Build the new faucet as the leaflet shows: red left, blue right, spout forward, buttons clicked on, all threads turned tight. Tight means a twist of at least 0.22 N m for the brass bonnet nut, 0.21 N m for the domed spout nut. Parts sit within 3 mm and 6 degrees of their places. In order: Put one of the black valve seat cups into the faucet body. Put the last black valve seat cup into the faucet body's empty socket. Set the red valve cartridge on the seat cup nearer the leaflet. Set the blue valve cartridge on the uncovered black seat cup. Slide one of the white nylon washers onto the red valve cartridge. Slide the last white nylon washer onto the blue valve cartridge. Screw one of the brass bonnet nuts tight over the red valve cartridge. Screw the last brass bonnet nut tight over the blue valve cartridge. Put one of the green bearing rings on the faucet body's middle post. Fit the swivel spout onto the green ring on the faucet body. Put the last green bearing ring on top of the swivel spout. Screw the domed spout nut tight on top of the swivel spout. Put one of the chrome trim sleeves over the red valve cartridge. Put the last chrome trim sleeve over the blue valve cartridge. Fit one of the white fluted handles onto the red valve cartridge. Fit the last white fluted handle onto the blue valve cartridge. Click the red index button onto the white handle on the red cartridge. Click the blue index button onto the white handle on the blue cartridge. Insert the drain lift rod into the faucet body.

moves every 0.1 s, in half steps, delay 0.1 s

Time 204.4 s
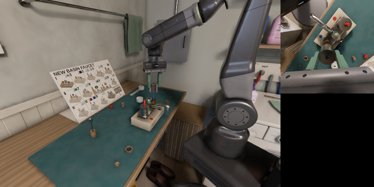C526 R515567407500600500403500476043e574459356

R500546498
R502544498
R502536500
R502526500
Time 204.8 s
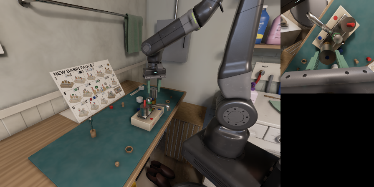C526 R515577407500600500403500476043e568460359

R502520498
R502522498
R502530500
R500536500
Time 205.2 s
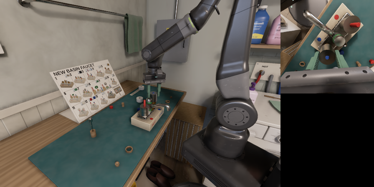C526 R516583407500600500403500476043e564461361

R500530500
R502520500
R502510500
hold
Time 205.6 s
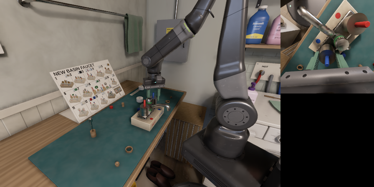C526 R516589407500600500403500476043e560462363

hold
R502500498500500500510
R502500498500500500508
hold
R500500500
hold
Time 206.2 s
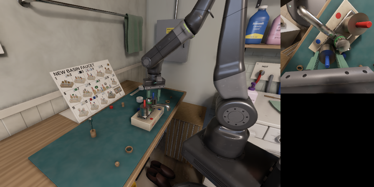C526 R516589407500600500403500476053e560462363

hold
hold
hold
R502478500
R502456500
